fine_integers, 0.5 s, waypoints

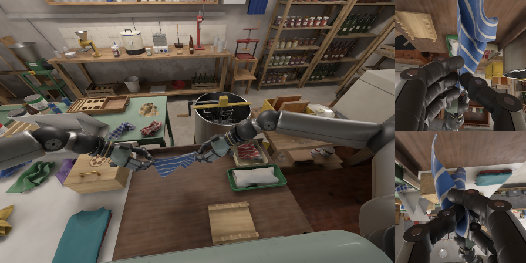R 456 -52 279, -1 78 -63, -100 -1 0, 0, tips 0 -3 144, 23 -5 143, 0 14 149, -23 -2 144. L 451 161 283, -1 -78 -63, 100 0 -1, 0, tips 0 8 145, 23 -5 145, 0 -10 147, -23 -6 146. Base. Camera 134 -8 778, 68 -8 -73, -11 -99 0
45571,-5174,27854,-16941,16874,8135,0,0,-319,14444,2303,-532,14257,0,1369,14890,-2303,-206,14402,45094,16111,28254,16888,16931,-8154,47,0,827,14468,2303,-455,14549,0,-990,14720,-2303,-611,14586,0,0,0

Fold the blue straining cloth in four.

45534,-5206,27877,-16898,16820,8177,0,0,1264,13540,2303,-522,14255,0,-428,14200,-2303,-478,14245,45070,16133,28207,16888,16906,-8198,0,0,587,14369,2303,-314,14470,0,-577,14561,-2303,-587,14574,2,-3,0
